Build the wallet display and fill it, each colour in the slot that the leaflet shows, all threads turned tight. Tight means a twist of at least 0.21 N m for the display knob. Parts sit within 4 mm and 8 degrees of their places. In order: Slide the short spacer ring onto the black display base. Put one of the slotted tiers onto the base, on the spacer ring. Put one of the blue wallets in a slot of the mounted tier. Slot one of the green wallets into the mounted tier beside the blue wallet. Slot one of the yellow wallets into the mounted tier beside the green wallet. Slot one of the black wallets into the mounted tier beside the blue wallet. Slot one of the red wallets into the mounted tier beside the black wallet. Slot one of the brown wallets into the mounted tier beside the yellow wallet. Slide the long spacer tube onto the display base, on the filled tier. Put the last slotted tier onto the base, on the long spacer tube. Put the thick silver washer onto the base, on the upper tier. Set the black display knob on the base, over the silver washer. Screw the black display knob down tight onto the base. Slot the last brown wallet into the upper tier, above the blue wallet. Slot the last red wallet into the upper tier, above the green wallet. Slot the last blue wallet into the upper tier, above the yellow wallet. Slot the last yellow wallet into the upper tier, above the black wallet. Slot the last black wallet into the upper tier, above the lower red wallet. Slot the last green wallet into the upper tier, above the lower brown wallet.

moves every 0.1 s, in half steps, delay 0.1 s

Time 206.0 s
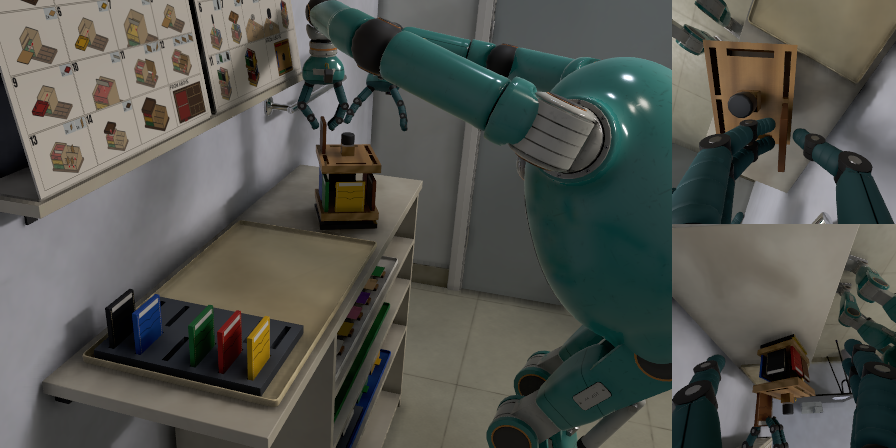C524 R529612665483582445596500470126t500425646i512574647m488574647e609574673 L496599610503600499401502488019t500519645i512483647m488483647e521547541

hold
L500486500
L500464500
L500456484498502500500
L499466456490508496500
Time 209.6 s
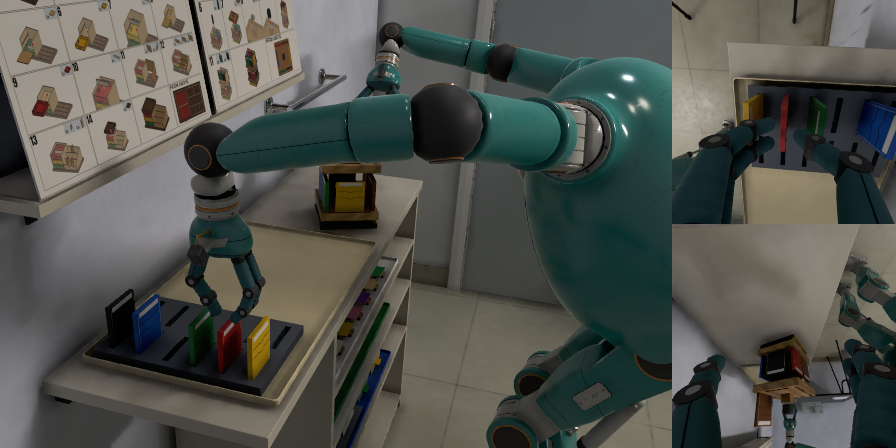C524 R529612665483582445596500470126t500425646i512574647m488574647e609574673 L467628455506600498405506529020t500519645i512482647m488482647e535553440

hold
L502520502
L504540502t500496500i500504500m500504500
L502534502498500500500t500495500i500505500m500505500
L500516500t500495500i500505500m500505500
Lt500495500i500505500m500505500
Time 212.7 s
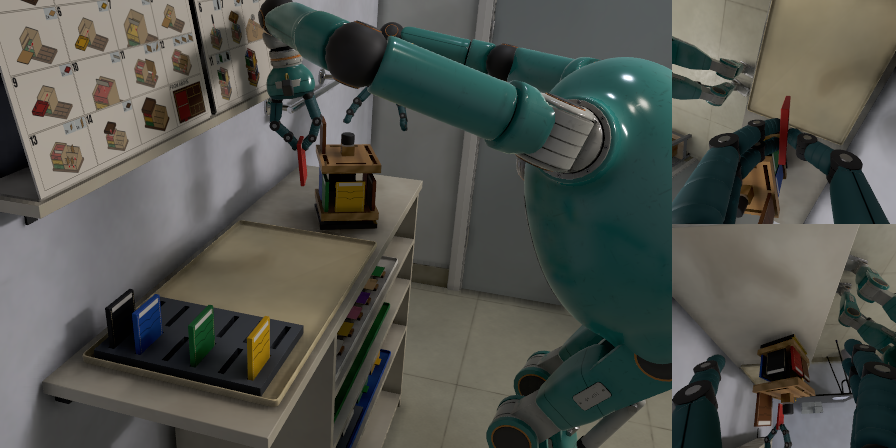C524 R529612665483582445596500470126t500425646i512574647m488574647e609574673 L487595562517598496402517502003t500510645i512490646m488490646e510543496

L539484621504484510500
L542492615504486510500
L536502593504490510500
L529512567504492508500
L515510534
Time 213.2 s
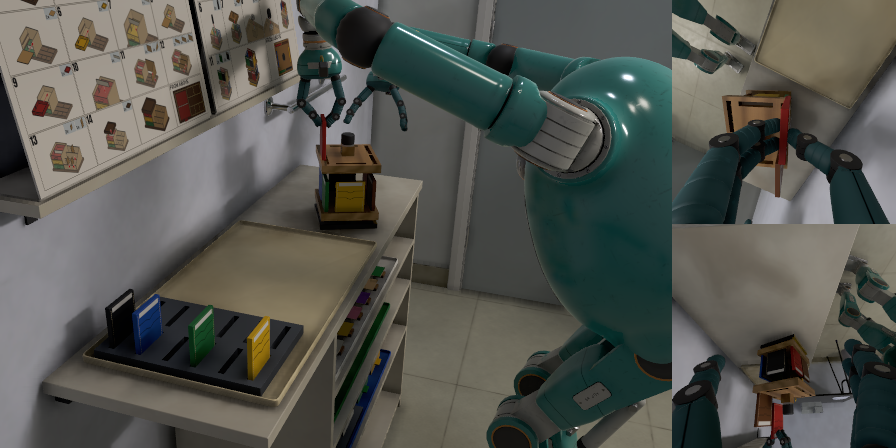C524 R529612665483582445596500470126t500425646i512574647m488574647e609574673 L497593592508600500401508490003t500510645i512490646m488490646e514540520

hold
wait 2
L500500500
hold
hold
L500506500
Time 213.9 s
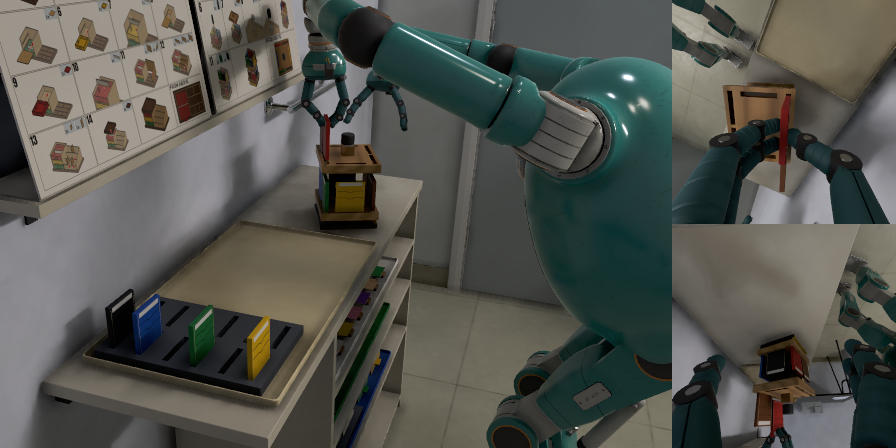C524 R529612665483582445596500470126t500425646i512574647m488574647e609574673 L498594595507600501401507488003t500510645i512490646m488490646e515541523

L500510500498498500500
L500510500
L500508500
L500510500
L500514500
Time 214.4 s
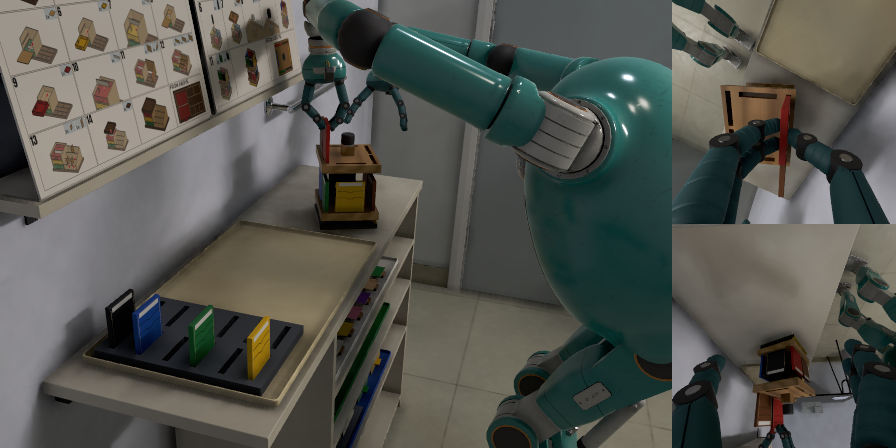C524 R529612665483582445596500470126t500425646i512574647m488574647e609574673 L498596595507600500401507488003t500510645i512490646m488490646e515542524

L500516500
L500514500
L500510500
hold
hold
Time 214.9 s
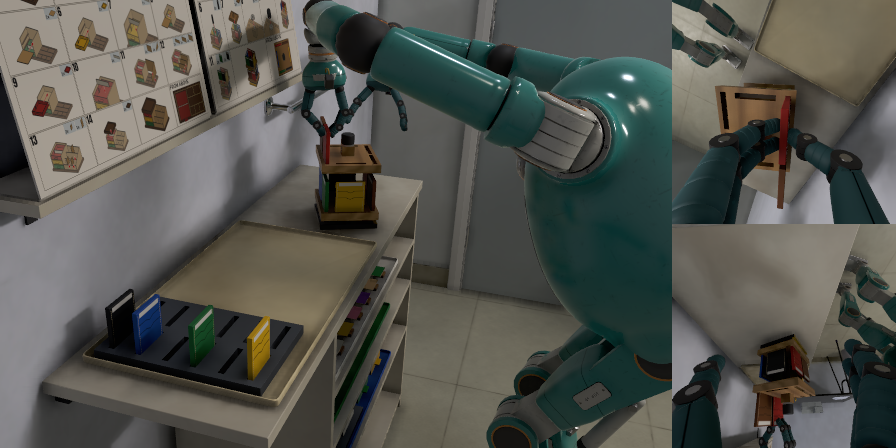C524 R529612665483582445596500470126t500425646i512574647m488574647e609574673 L498600595507600500401507488003t500510645i512490646m488490646e514543523

hold
Lt500493497i500506498m500506498
Lt500500499i500501500m500501500
Lt500501500i500499500m500499500
Lt500502500i500497500m500497500
Lt500503500i500496500m500496500
Lt500506500i500494500m500493500
Lm500495500
Li500496500
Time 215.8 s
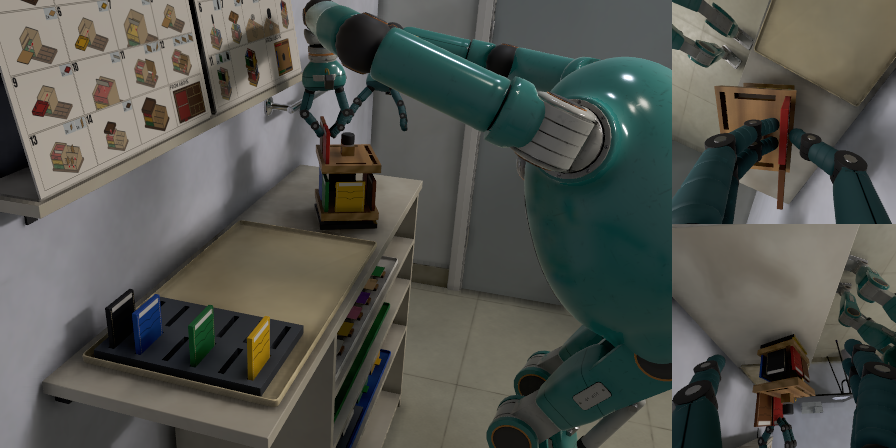C524 R529612665483582445596500470126t500425646i512574647m488574647e609574673 L498600595507600500401507488012t500515645i512486647m488486647e514543523

hold
Lm500499500
Lt500501500
hold
L500486500
L500464500
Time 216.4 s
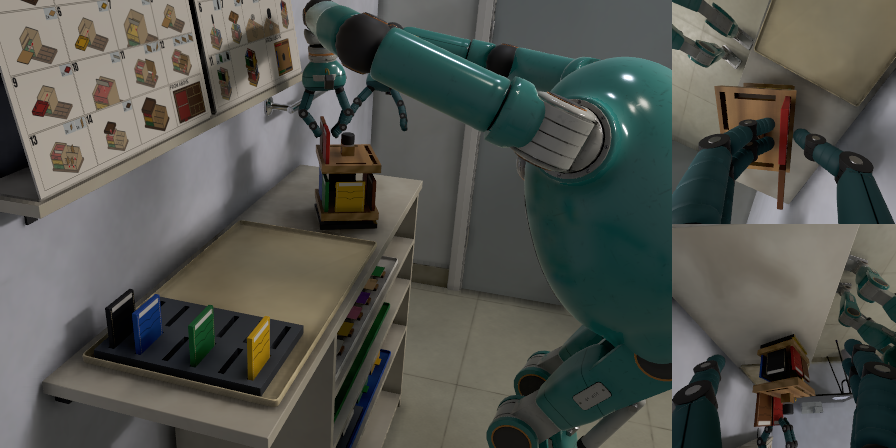C524 R529612665483582445596500470126t500425646i512574647m488574647e609574673 L498599595507600500401507488020t500519645i512482647m488482647e514543523

L492456486
L479468460498502500500
L463486431496504498500
L452502407496506496500e485498430
L448516393498508496500
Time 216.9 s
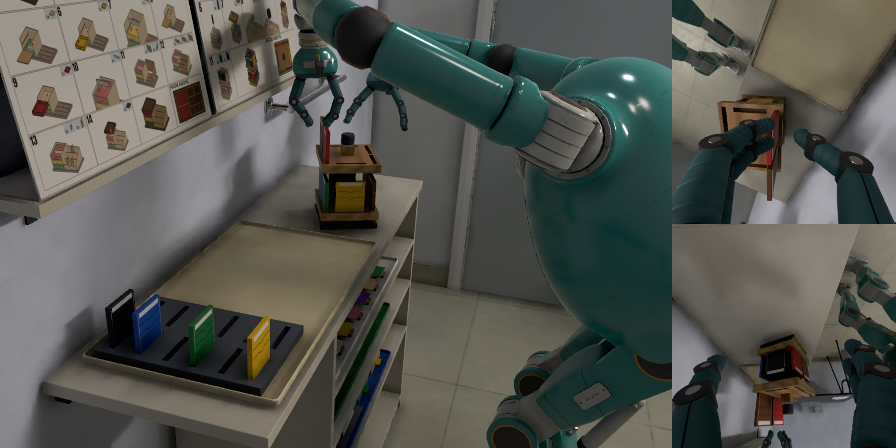C524 R529612665483582445596500470126t500425646i512574647m488574647e609574673 L492592584508600498401508490020t500519645i512482647m488482647e514540517

L450522389502510496500
L454528387504512496500
L458530387506514498500
L460534389510514498500
L460538389514514498500
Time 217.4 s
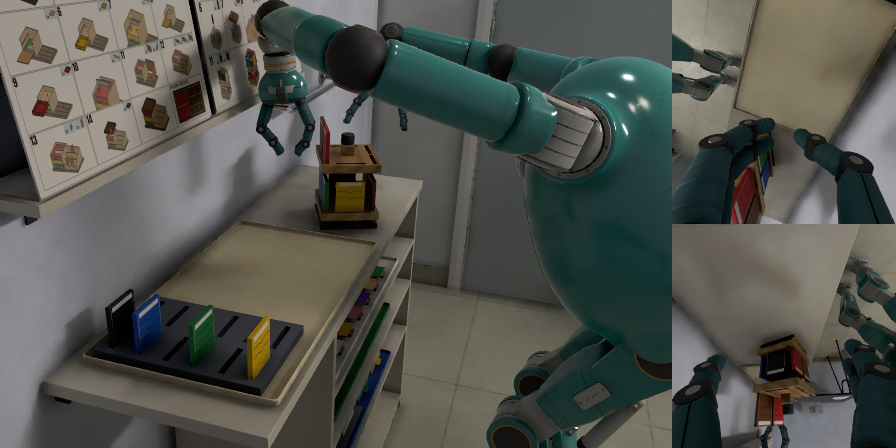C524 R529612665483582445595500470126t500425646i512574647m488574647e609574673 L480599553511599501401511501020t500519645i512482647m488482647e511544491

L458542389516516502500e522520400
L458544391516516504500e528518409
L456544393516514506500e528520421
L450544395516512510500
L446542397512510512500
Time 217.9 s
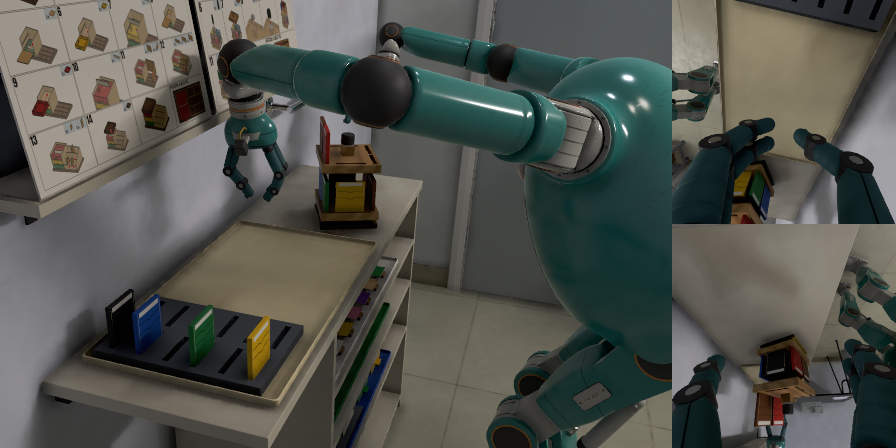C524 R529611665483582445596500470126t500425646i512574647m488574647e609574673 L469611524509598515402507516020t500519645i512482647m488482647e516550466

L444540397508508514500
L442538399504506516500
L442536397500504516500
L442530397496504516500
L444526395492504516500
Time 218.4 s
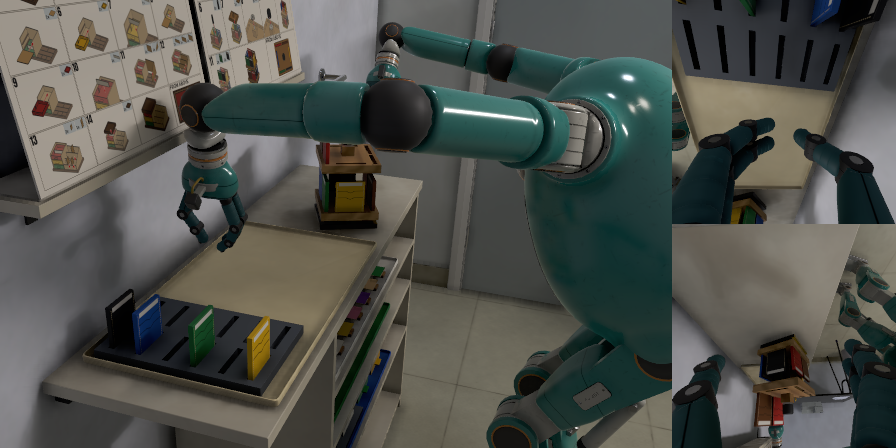C524 R529612665483582445595500470126t500425646i512574647m488574647e609574673 L453621495497598520403493522020t500519645i512482647m488482647e522555454

L444524397488504518500
L444520399486504518500e496504504
L450516411486502514500
L457514433486502512500
L473514455490502510500
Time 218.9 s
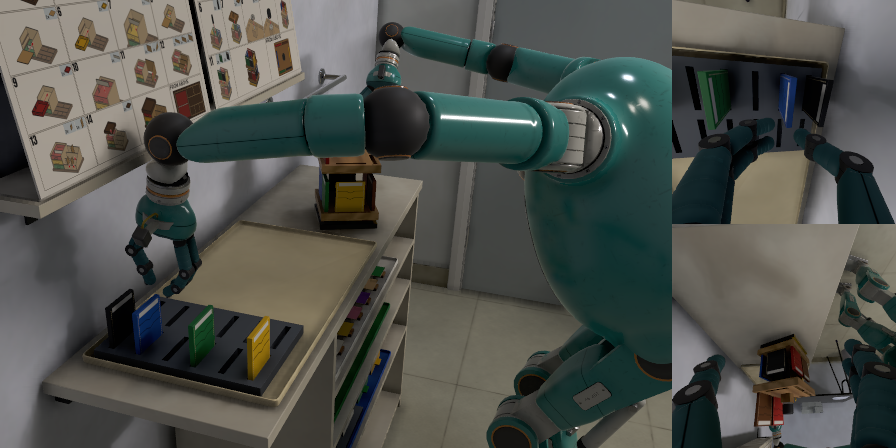C524 R529612665483582445595500470126t500425646i512574647m488574647e609574673 L438626468484598509405482527020t500519645i512482647m488482647e521557454

L488506482
L496500496498500502500
hold
hold
hold
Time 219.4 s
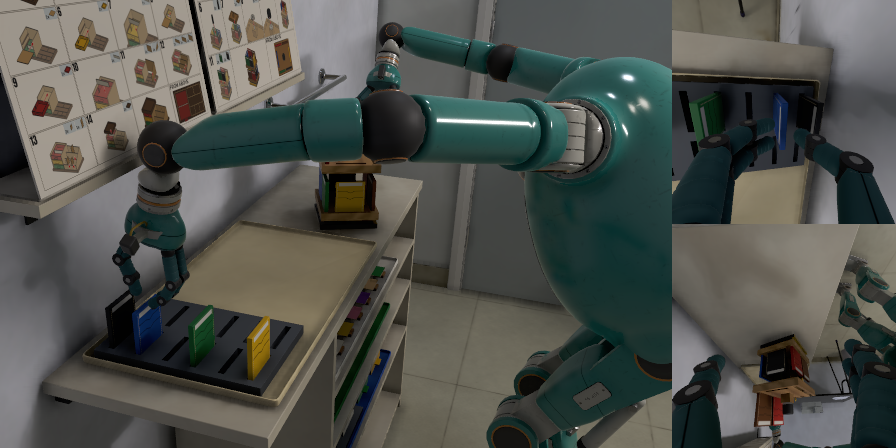C524 R529612665483582445596500470126t500425646i512574647m488574647e609574673 L436628465481598506406480529020t500519645i512482647m488482647e520559455

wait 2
L498520500498500498500
L496540500t500497500i500504500m500505500
L496534500498500500500t500496500i500505500
L498514500t500496500i500505500m500505500
L500504500t500496500i500505500m500506500
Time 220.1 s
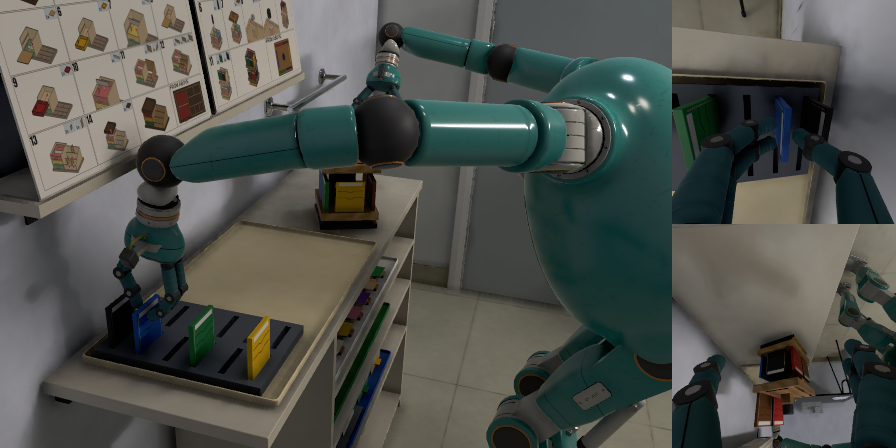C524 R529612665483582445596500470126t500425646i512574647m488574647e609574673 L435633464481598504406481529015t500517645i512485647m488485647e519561456

Lt500496500i500505500m500505500
Lt500496501i500505500m500506500
L500498500t500501501i500506500m500501500
L500494500t500497499i500503499m500503499
L500488500t500490495i500506496m500507496
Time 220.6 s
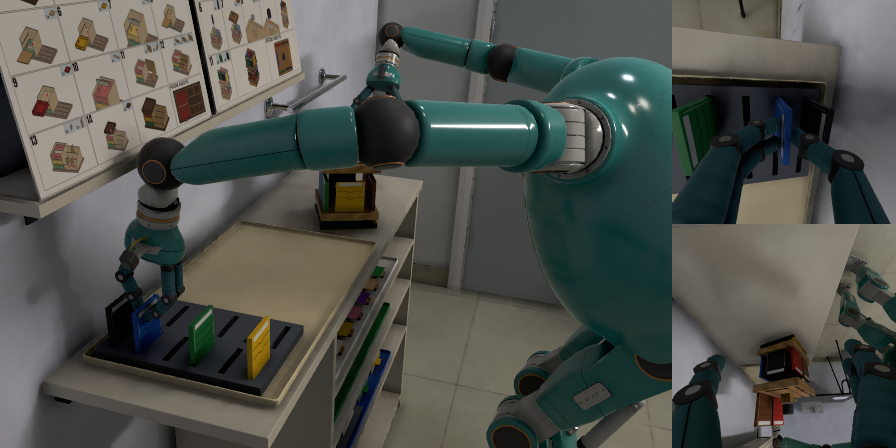C524 R529612665483582445596500470126t500425646i512574647m488574647e609574673 L435634464481598504406481529007t500514646i512490647m488490647e519561456

L502474504t500484492i500509495m500511495
L508464512504502498500i500510495m500511495
L525468535510508492500m500512495
L545478561514512488500i500511495
L558482581514518486500
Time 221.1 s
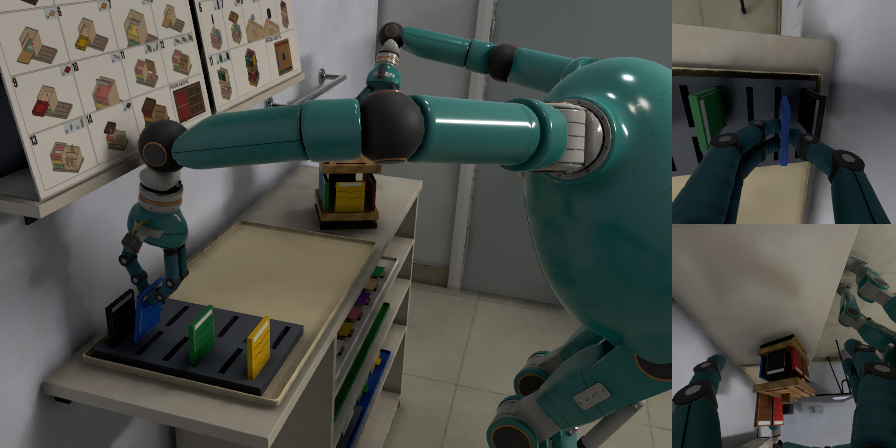C524 R529612665483582445596500470126t500425646i512574647m488574647e609574673 L438627468484598508407482531003t500511644i512491646m488491647e520559455

L566482591512522484500
L570478597510524482500
L570476597506526482500
L568472597500530484500e494486516
L566468597496532488500e485484526
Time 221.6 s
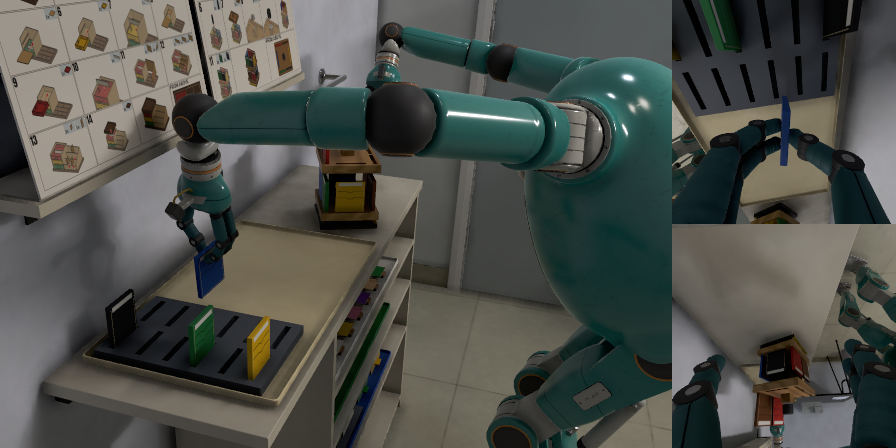C524 R529612665483582445596500470126t500425646i512574647m488574647e609574673 L456622493501598519413491548003t500511644i512491646m488491647e523555452

L562462599492532490500
L558460601488534492500
L556458603488534496500
L556458603488534498500
L558458601490532498500e475482565
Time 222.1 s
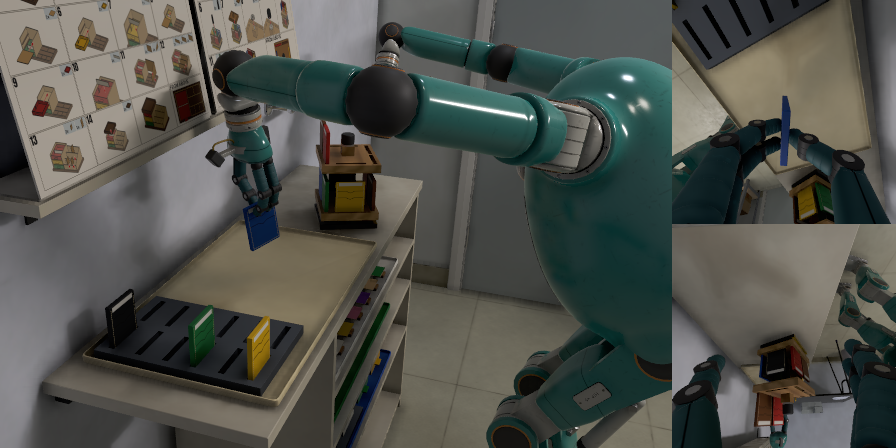C524 R529612665483582445596500470126t500425646i512574647m488574647e609574673 L473612520513599509431503573003t500511644i512491646m488491647e517552463

L560462601494530498500e479478568
L562466599498530498500e483480566
L566470599500530498500e487482566
L568472597502528500500
L570472597504528500500
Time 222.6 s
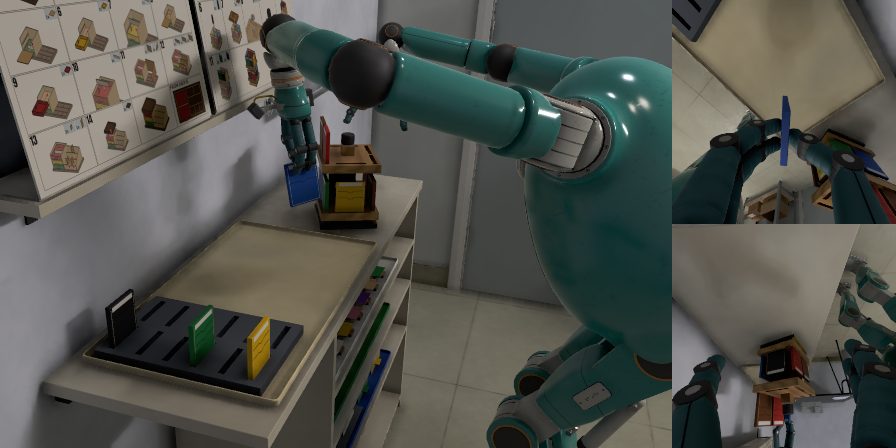C524 R529612665483582445596500470126t500425646i512574647m488574647e609574673 L489602548515599499455508589003t500511644i512491646m488491647e512547481

L570472597504528502500
L570476597506526506500
L562478601508524510500e506476580
L552480599508522514500e510478582
L536490585506516516500e511488570
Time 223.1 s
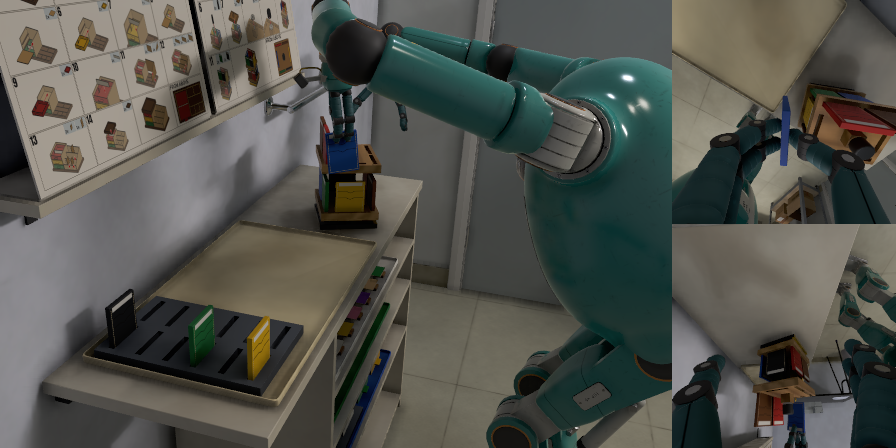C524 R529612665483582445596500470126t500425646i512574647m488574647e609574673 L507595575510599500479502598003t500511644i512491646m488491647e511542502

L521502562506510516500e509494552
L507504534504506510500e505496526
hold
hold
hold
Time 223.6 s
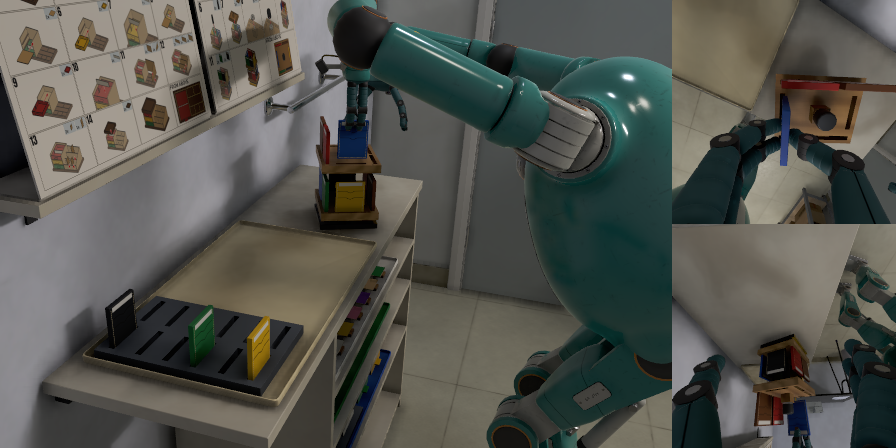C524 R529611665483582445596500470126t500425646i512574647m488574647e609574673 L512594589500600503488497599003t500511644i512491646m488491647e513540514

hold
hold
hold
L498508498498500500500
L498514498496498500500
L498512500496498500500
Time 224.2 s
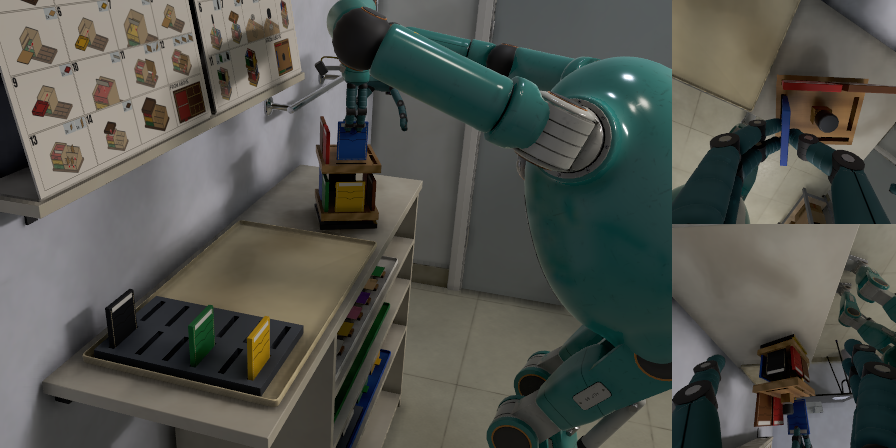C524 R529612665483582445596500470126t500425646i512574647m488574647e609574673 L512595589500600502488498599003t500511644i512491646m488491647e513540514

L500506500498500500500
L500508500
L500514500
L500516500
L500514500
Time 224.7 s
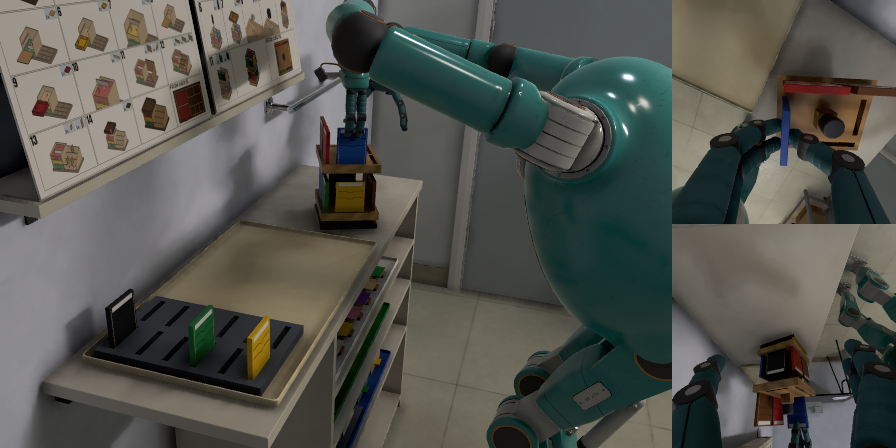C524 R529612665483582445596500470126t500425646i512574647m488574647e609574673 L512598589500600500488500599003t500511644i512491646m488491647e512542514

L500510500
L500506500
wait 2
Lt500494498i500506498m500507498
L500500500t500500501i500501500m500501500
Lt500501500i500499500m500499500
L500500500t500502499i500497499m500497499
Lt500503499i500496499m500496499
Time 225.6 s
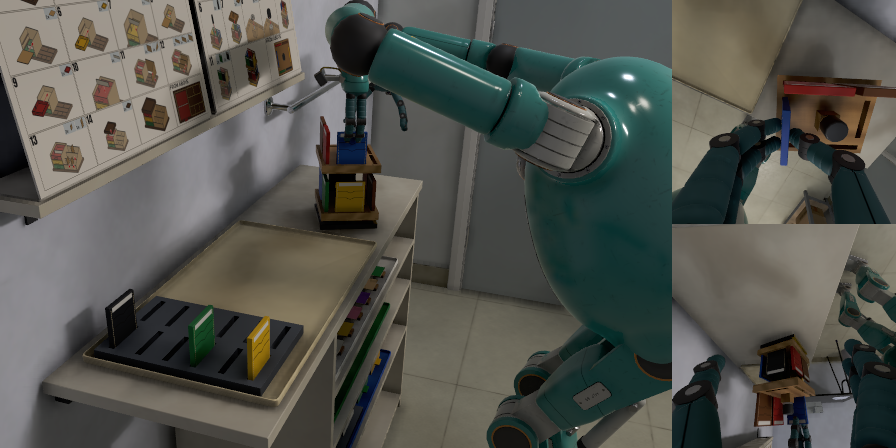C524 R529612665483582445596500470126t500425646i512574647m488574647e609574673 L512600589500600500488500599006t500513645i512490647m488490647e512543514

Lt500506500i500493500m500492500
hold
Lt500503501m500496500
hold
hold
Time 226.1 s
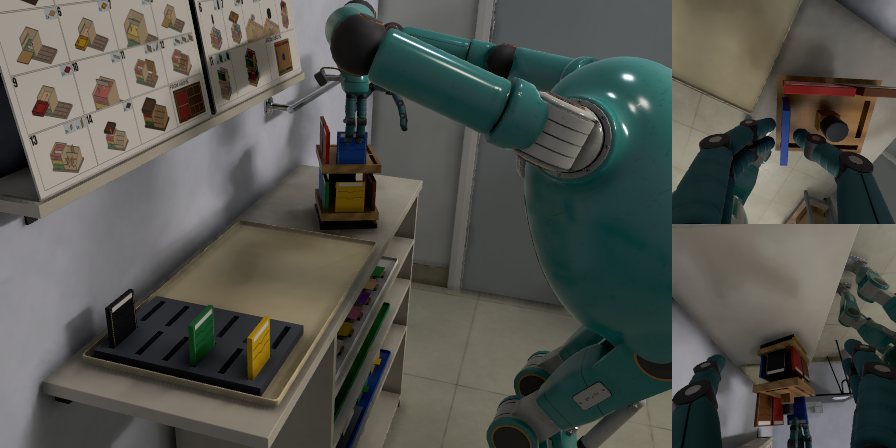C524 R529612665483582445596500470126t500425646i512574647m488574647e609574673 L512600589500600500488500599019t500519645i512483646m488482647e512543514

L500486500
L500462500
L492456482498496498500
L477470450492490496500
L462492417488482494500
